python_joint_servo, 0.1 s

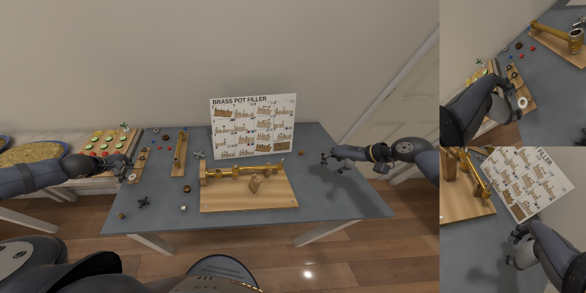R joints 58 72 -66 90 102 -52 -37, 540 -380 111, 0 0 -100, 71 71 0, 30, tips 15 24 124, 24 69 125, 6 69 125, -10 40 66, -22 40 59. L joints 53 98 -84 119 40 -35 63, 410 468 64, 0 0 -100, -98 -21 0, 39, tips 15 -20 124, 24 -74 126, 7 -74 125, -10 -40 66, -21 -39 59. Torso joints 758. Base. Camera 129 13 609, 67 11 -73, 16 -99 0
right.servo_j([1.016, 1.256, -1.147, 1.570, 1.780, -0.911, -0.647])
right.gripper.move(0.030)
right.move_thumb(0.015, 0.024, 0.124)
right.move_index(0.024, 0.069, 0.125)
right.move_middle(0.006, 0.069, 0.125)
right.move_ring(-0.010, 0.040, 0.066)
right.move_little(-0.022, 0.040, 0.059)
left.servo_j([0.917, 1.705, -1.466, 2.075, 0.698, -0.619, 1.107])
left.gripper.move(0.039)
left.move_thumb(0.015, -0.020, 0.124)
left.move_index(0.024, -0.074, 0.126)
left.move_middle(0.007, -0.074, 0.125)
left.move_ring(-0.010, -0.040, 0.066)
left.move_little(-0.021, -0.039, 0.059)
torso.move(0.758)
base.move(0.000, 0.000, 0.000)

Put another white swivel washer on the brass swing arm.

right.move_little(-0.021, 0.040, 0.059)
left.servo_j([0.914, 1.696, -1.473, 2.068, 0.682, -0.615, 1.120])
left.gripper.move(0.038)
left.move_middle(0.006, -0.073, 0.125)
